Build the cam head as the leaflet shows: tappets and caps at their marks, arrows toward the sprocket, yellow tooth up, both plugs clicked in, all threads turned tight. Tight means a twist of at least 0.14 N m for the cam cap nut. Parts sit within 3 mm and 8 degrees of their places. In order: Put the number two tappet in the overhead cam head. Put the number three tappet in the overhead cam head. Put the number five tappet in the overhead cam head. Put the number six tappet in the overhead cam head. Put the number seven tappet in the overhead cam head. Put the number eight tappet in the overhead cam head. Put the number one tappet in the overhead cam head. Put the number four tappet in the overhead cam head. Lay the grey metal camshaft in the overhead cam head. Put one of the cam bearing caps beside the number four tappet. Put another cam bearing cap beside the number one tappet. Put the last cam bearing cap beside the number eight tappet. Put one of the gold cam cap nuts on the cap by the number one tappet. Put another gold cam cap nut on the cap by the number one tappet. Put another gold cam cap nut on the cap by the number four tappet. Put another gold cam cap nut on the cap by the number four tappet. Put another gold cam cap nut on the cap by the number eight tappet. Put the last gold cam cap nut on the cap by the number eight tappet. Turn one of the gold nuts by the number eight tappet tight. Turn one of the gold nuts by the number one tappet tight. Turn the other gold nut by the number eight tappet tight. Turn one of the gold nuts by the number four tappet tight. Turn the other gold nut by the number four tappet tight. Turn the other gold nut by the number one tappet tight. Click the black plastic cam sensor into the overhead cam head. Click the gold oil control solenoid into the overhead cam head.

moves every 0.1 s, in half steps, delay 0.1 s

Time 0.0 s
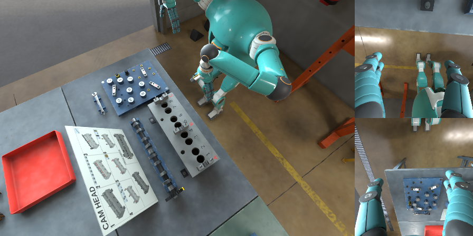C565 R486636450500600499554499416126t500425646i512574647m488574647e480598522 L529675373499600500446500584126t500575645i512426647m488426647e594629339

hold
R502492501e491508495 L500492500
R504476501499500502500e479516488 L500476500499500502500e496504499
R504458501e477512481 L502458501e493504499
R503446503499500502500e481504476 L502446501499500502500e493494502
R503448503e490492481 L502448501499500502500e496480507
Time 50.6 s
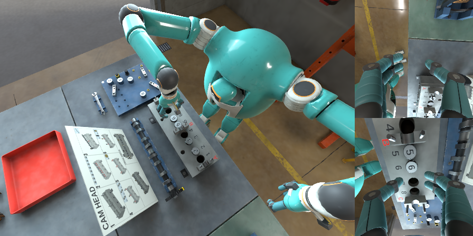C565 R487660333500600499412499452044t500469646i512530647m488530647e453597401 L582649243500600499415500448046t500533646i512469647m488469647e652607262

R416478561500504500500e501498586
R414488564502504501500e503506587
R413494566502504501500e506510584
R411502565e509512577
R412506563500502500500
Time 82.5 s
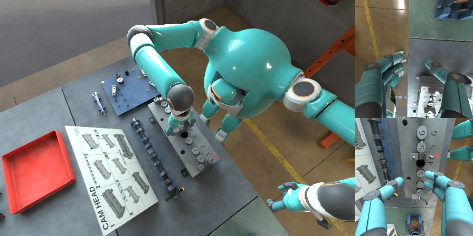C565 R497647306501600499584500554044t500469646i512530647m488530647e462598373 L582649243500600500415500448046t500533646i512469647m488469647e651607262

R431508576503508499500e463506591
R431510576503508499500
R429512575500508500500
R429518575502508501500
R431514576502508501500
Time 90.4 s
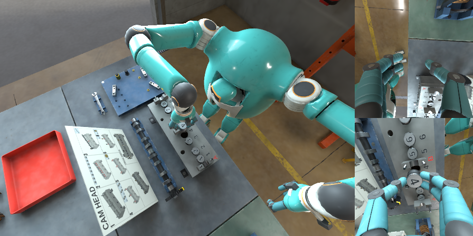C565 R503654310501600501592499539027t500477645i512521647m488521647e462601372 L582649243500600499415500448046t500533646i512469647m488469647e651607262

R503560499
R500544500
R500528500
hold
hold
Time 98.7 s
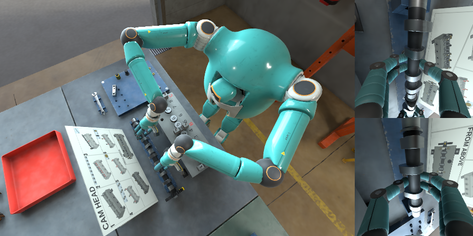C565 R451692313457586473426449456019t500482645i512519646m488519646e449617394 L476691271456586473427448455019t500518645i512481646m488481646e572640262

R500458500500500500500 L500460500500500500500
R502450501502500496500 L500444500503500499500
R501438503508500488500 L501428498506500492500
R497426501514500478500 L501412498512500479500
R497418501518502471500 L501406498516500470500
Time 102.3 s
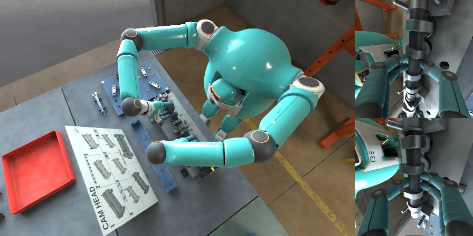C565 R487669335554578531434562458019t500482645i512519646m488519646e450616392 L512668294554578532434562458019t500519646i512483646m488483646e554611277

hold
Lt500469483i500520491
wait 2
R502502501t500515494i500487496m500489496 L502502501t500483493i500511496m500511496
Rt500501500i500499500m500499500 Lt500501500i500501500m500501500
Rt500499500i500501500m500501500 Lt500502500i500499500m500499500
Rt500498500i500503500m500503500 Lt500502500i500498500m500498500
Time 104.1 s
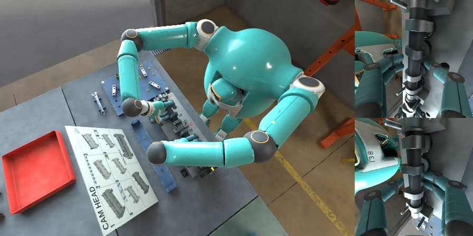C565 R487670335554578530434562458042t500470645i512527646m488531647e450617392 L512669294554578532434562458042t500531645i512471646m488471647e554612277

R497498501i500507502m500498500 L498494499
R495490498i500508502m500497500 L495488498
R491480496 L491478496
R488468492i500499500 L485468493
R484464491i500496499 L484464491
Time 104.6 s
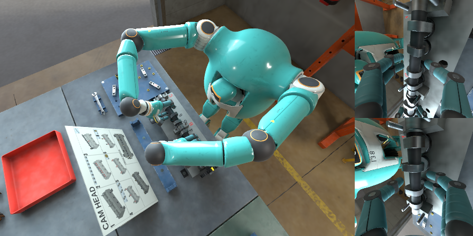C565 R486667334555578530434562458045t500470645i512534648m488530647e450616391 L511665293554578532434562458042t500531645i512471646m488471647e553611278

R484464491i500495499 L486466492e482476529
R489474495 L490476493e485472528
R496488498 L495486498
hold
hold
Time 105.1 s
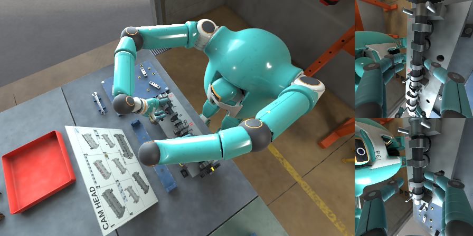C565 R483660333555578531434562458042t500470645i512529647m488529647e451613390 L508659292553578532434562458042t500531645i512471646m488471647e550607284

hold
R500484500502504501500t500492500i500508500m500508500 L503486499497500501500
R498468504503508503500t500483500i500517500m500517500 L507470494497500503500
R494450517505516509500t500478500i500522500m500522500 L527458479496500509500
R490442533508526512500i500517500e498456548 L551456466493500515500
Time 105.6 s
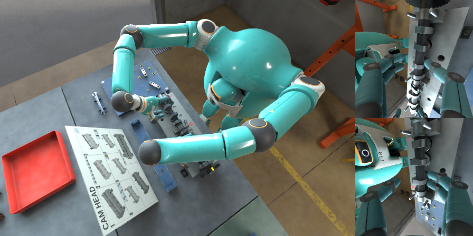C565 R483656334554579529431562462065t500458646i512540647m488540647e451612391 L509655290552580530433560457042t500531645i512471646m488471647e551604283

R481452557509532515500e497456575 L572458453490500517500
R475474581510534518500 L583466447490500517500
R469498593509536519500 L585474444490500517500
R466516599508538521500 L585480442489500519500e617458460
R468530595507538523500 L585482442489502519500
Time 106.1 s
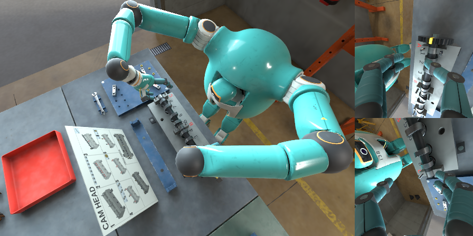C565 R476649353548585519414551491089t500446646i512553647m488552647e450602413 L530646277538590522424544452042t500531645i512471646m488471647e578588268

R469538593506538525500 L588484441490502517500
R472548591504536526500 L588490441490500517500
R472554586503536528500 L589488439488500517500
R474562583503536528500 L590490442488500517500
R476568577500536529500 L590494442490500517500e618514505
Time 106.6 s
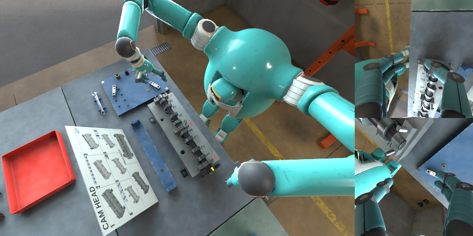C565 R467662378531595508408528526089t500446646i512553647m488552647e458602445 L554643261521597512418524449042t500531645i512471646m488471647e612584262

R479574570499534530500 L588496441489502519500e614520510
R482578560498532530500 L587498443487502518500e608530514
R489576543497528525500 L581506447491500516500e596534517
R492562527496522523500 L569504454492500514500
R496544514500514515500 L547510469494500508500
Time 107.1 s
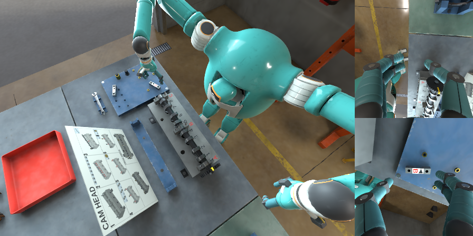C565 R462682393507600500415506553089t500446645i512553647m488552647e470603464 L577643245503600503415504448042t500531645i512471646m488471647e643591264

R500524504500508509500 L526510481496500505500
R500510500 L510504492
L503502499
R500500500
hold
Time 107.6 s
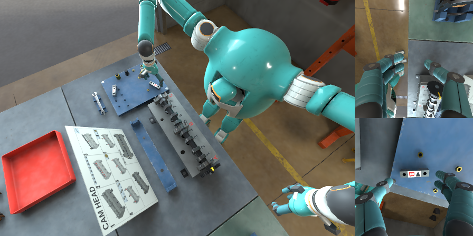C565 R461687395501600500418501557089t500446646i512553647m488552647e471604465 L582645242500600500415500448042t500531645i512471646m488471647e651594267

R500502500
R497514501
R497528501
R497534501
R498532499
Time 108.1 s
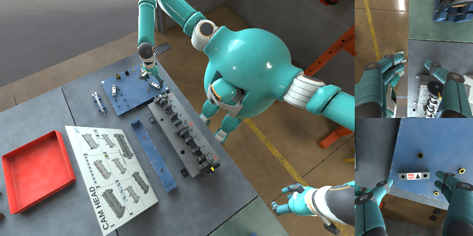C565 R461691395501600500418501557089t500446646i512553647m488552647e470604464 L582645242500600500415500448042t500531645i512471646m488471647e651594267

R500526500
R500520500
R500512500
hold
hold
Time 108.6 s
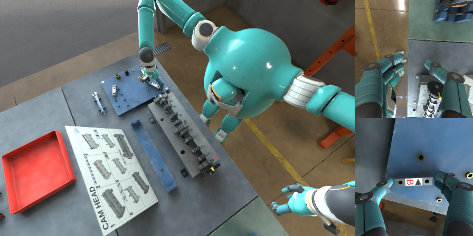C565 R461697395501600500418501557089t500446646i512553647m488552647e467605461 L582645242500600500415500448042t500531645i512471646m488471647e651594267

hold
Rt500507500i500492500m500492500
Ri500489500m500490500
Rm500496500
Rt500501500m500495500
hold
Rt500502500i500501500
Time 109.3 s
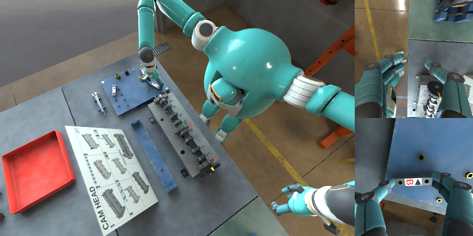C565 R461697395501600500418501557075t500452646i512543647m488544647e467605462 L582645242500600500415500448042t500531645i512471646m488471647e651594267

Rt500504500i500496500m500497500
Rt500517499i500487499m500488499
Rt500528496i500478497m500478497
Ri500479496
R500492500t500525496i500480497
R500478500500496500500t500520498i500484498m500484498
R502456496500490500500t500516498i500487498m500487498
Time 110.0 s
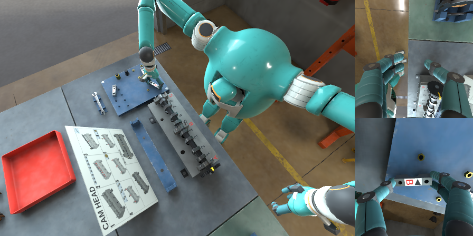C565 R461696395501600500418501557070t500455646i512541647m488542647e468605462 L582645242500600500415500448042t500531645i512471646m488471647e651594267

R504432491498482499500t500513499i500489499m500489499
R509416480498474499500t500512499i500490499m500490499
R514408469500470500500t500511499i500491499
R522410455502470501500m500491499
R528418442500470500500t500511499i500492499
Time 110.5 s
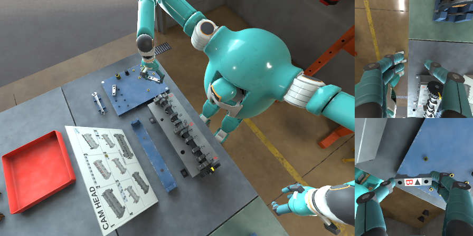C565 R463675389500600499407501538071t500454645i512541647m488542647e470603464 L582645242500600500415500448042t500531645i512471646m488471647e651594267

R530428433501470498500
R534436425501470498500e453488424
R539444419500470500500e455480414
R540452415500470500500e460478403
R544462412500470500500e466480395
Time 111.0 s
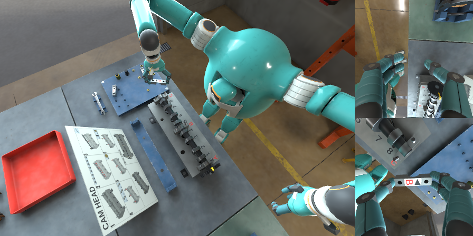C565 R472658372500600499401501513071t500454645i512541647m488542647e459600446 L582645242500600500415500448042t500531645i512471646m488471647e651594267

R544470408500470500500t500510499e471484388
R544474408498470499500e484484385
R546482407498468499500e493486385
R547486405498468499500e503484387
R545492406500470500500t500510500i500493500m500493500
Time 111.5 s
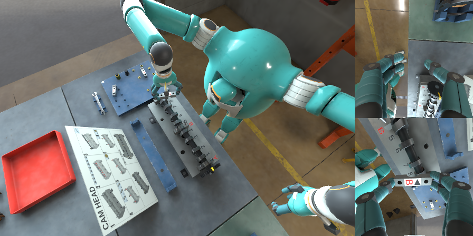C565 R486649344501600500402501480071t500453645i512541647m488541647e453595415 L582645242500600500415500448042t500531645i512471646m488471647e651594267

R545500406497470501500
R546508407497470501500t500509500
R542518416498472499500t500510500i500492499m500492499
R535528428498476499500t500511500i500491499m500491499
R524530452498482499500t500512499m500490499
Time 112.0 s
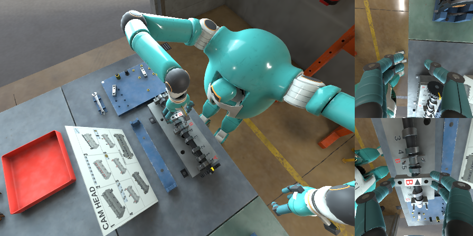C565 R498651319501600500411501454071t500453645i512541647m488542647e458595385 L582645242500600500415500448042t500531645i512471646m488471647e651594267

R509526480499490502500m500491499
R502518496
R500508500498500499500
hold
Rt500510499i500492499m500492499
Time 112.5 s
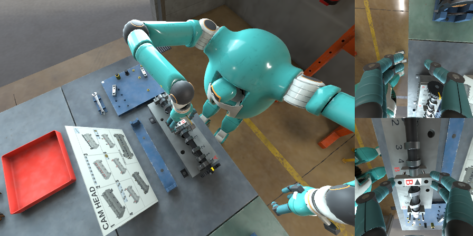C565 R500656315501600499415500448071t500454645i512541647m488542647e459599378 L582645242500600500415500448042t500531645i512471646m488471647e651594267

hold
R499504502
R497512501502500501500t500510500i500493499
R497518501504500500500
R498520499t500509500m500493500
R500522500t500510500i500493500
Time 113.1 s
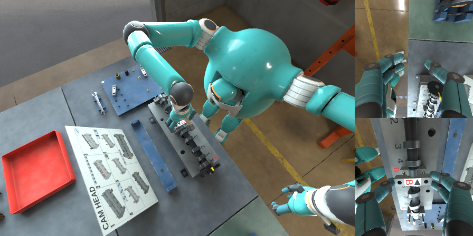C565 R500658315501600501415501448071t500453645i512541646m488541647e459600378 L582645242500600500415500448042t500531645i512471646m488471647e651594267

R500528500
R500526500t500512499i500492499m500491499e499506497
R500522500i500491499
R500514500m500490499
Rm500491499
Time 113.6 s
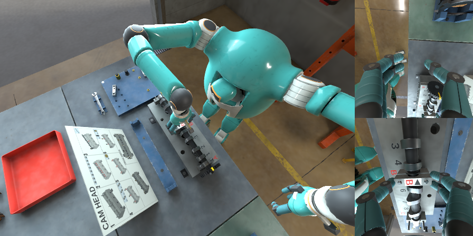C565 R500665315501600501414501448071t500454645i512541647m488542647e459602377 L582645242500600500415500448042t500531645i512471646m488471647e651594267

hold
Rt500510499i500492499m500492499
Rt500510500
Rt500505500i500496500m500496500
Rt500501500i500500501m500500501
Rt500499500i500502500m500502500
Rt500497500i500502500m500502500
Rt500496500i500503500m500503500
Rt500495500i500507500m500506500
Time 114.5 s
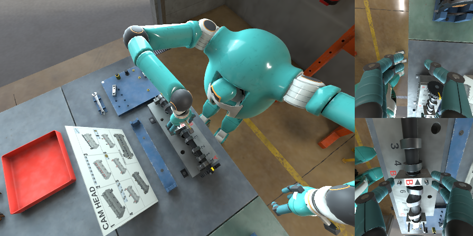C565 R500666315501600501414501448076t500451645i512544647m488544647e458603377 L582645242500600500415500448042t500531645i512471646m488471647e651594267

Rt500498500i500506500
hold
Rt500501500
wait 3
R500492500
R500474500
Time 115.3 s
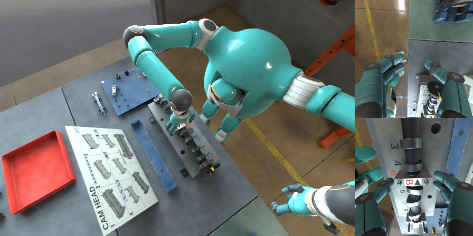C565 R500666315501600501414501448084t500449645i512550647m488549647e458603377 L582645242500600500415500448042t500531645i512471646m488471647e651594267

R498458504500496500500
R493450510500492500500
R482452531500484500500
R468462560500476500500
R457476581500470500500
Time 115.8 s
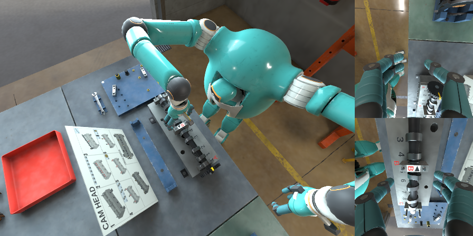C565 R497654320501600501420501440084t500449645i512550647m488549647e458598381 L582645242500600500415500448042t500531645i512471646m488471647e651594267

R450486592500466500500e474498602
R447494597501464498500
R447498597503464499500
R447504597502464501500
R447506597500464500500
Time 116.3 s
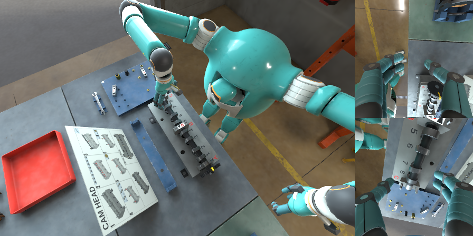C565 R483652346500600500443501418084t500449645i512550647m488549647e451599410 L582645242500600500415500448042t500531645i512471646m488471647e651595267

R447510597501464498500
R448512595501464498500
R448516595500464500500
R448518595500462500500
R449522593500462500500
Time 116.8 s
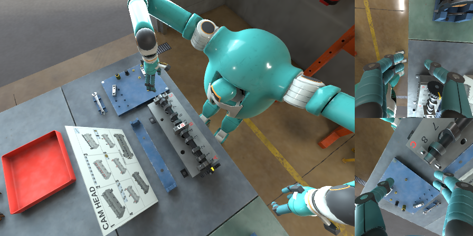C565 R468655372501600500474500403084t500449645i512550647m488549647e457602443 L582645242500600500415500448042t500531645i512471646m488471647e651595267

R449526593502464501500
R449528593500464500500
R450532592500464500500
R451538590499464502500e562498557
R452546586500462500500
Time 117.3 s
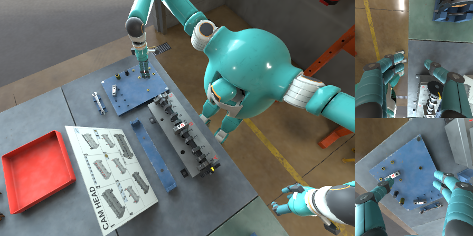C565 R454663398501600500509500400084t500449645i512550647m488549647e476600468 L582645242500600500415500448042t500531645i512471646m488471647e651595267

R454554582500462500500
R458566578499464502500
R468570562499466502500
R478570543499470502500
R487558525501478503500
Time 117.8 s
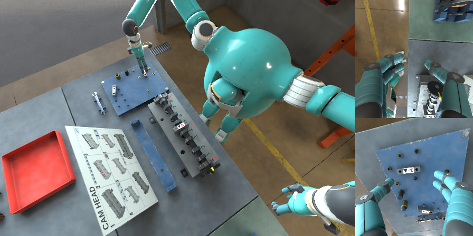C565 R443680418501600499541499409084t500449645i512550647m488549647e486600475 L582645242500600500415500448042t500531645i512471646m488471647e651594267

R495536511502486501500
R498516504500494500500
R500506500
hold
hold
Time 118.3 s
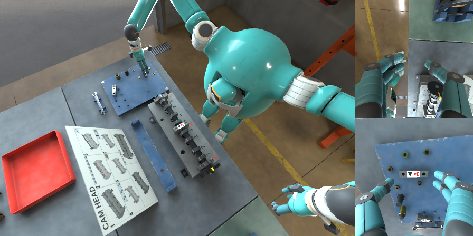C565 R442687420500600499549499413084t500449645i512550647m488549647e485600475 L582645242500600500415500448042t500531645i512471646m488471647e651594267

hold
R500514500
R500528500
R500534500
R498532499
R500526500
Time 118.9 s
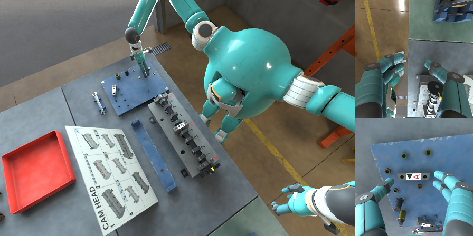C565 R442692420500600499549499413084t500449645i512550647m488549647e483600473 L582645242500600500415500448042t500531645i512471646m488471647e651594267

R500520500
R500510500
hold
hold
R500500500
Rt500505500i500496500m500497500
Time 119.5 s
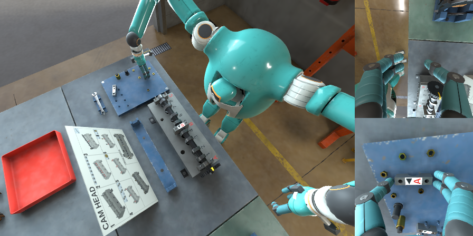C565 R442697420500600499549499413084t500449645i512550647m488549647e481601472 L582645242500600500415500448042t500531645i512471646m488471647e651594267

Rt500506500m500496500
Ri500495500m500496500
Ri500495500m500495500
Rm500496500
Rt500498500i500499500m500500499
Rt500511499i500492499m500492499
Rt500524497i500482498m500483498
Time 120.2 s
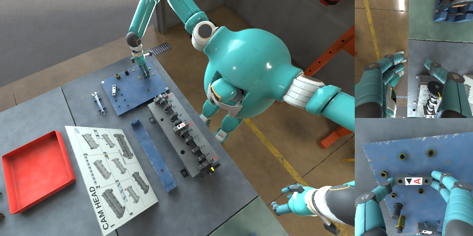C565 R442697420500600499549499413074t500453645i512544647m488544647e481601472 L582645242500600500415500448042t500531645i512471646m488471647e651594267

R500498500t500530495i500478497m500478497
R500484500500498500500t500523497i500482498m500482498e507504508
R501464498500496500500t500520497i500485498
R504440491500490500500t500511498i500506501m500483499
R511424481500482500500t500506500i500513502m500486500
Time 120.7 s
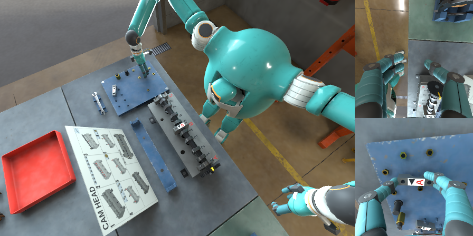C565 R442693420500600499550499413060t500460645i512528645m488547646e482601474 L582645242500600500415500448042t500531645i512471646m488471647e651594267

R520418465500476500500t500503500i500513502m500488500
R529420450500474500500t500501500i500507501m500490500
R536426435500474500500t500501500i500502500m500491500
R540434426501474498500t500501500m500493500
R544444421501474498500
